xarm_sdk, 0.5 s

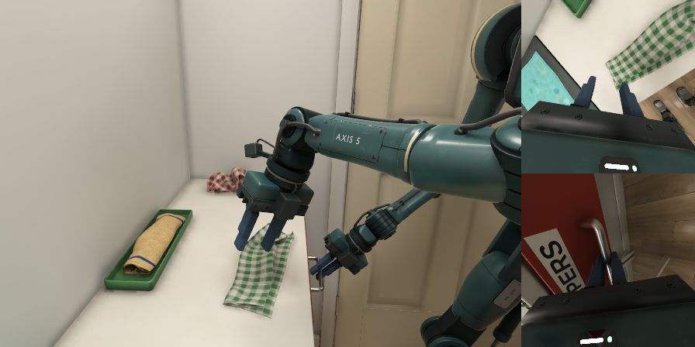R 461 -139 665, 71 2 -71, -71 -3 -71, 12. L 589 142 908, 37 1 -93, -76 -57 -31, 44. Base. Camera 518 662 1208, 11 -94 -32, -99 -11 0
right.set_servo_cartesian([461.3, -139.1, 665.0, -134.9, -0.4, -88.3])
right.set_gripper_position(91)
left.set_servo_cartesian([588.8, 142.4, 907.7, -161.4, -11.8, -57.3])
left.set_gripper_position(337)
base.move(0.0, 0.0, 0.0)

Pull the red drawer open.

right.set_servo_cartesian([419.0, -139.9, 664.2, -136.3, -0.1, -88.8])
right.set_gripper_position(61)
left.set_servo_cartesian([588.4, 142.4, 908.3, -161.3, -11.9, -57.3])
base.move(0.1, 0.0, 0.0)
